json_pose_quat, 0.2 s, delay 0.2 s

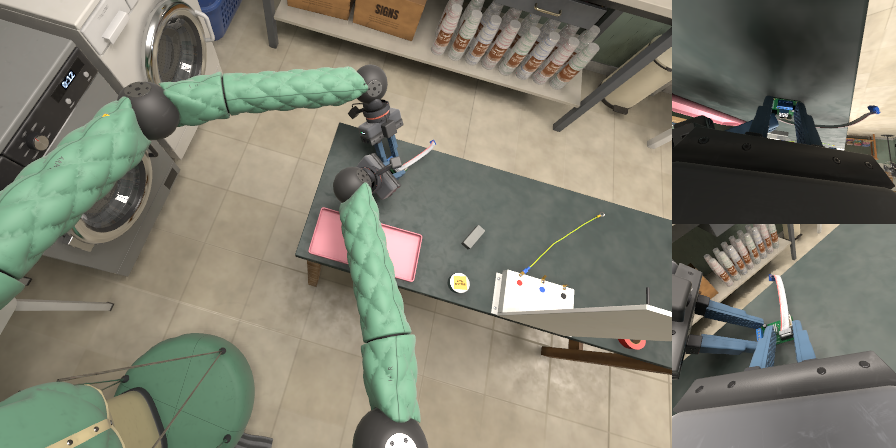R 989 275 31, 83 12 -55, 14 -99 -1, 24. L 997 322 18, 10 -63 -77, 99 15 0, 30. Camera 594 30 821, 21 22 -95, 87 -48 8
{"right": {"position": [0.989, 0.275, 0.031], "rotation": [0.036, -0.878, -0.060, -0.474], "gripper": 0.024}, "left": {"position": [0.997, 0.322, 0.018], "rotation": [0.259, 0.613, 0.712, -0.222], "gripper": 0.030}}

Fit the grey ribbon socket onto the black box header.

{"right": {"position": [0.985, 0.273, 0.034], "rotation": [0.036, -0.877, -0.059, -0.475]}, "left": {"position": [0.997, 0.325, 0.023], "rotation": [0.258, 0.614, 0.712, -0.220]}}
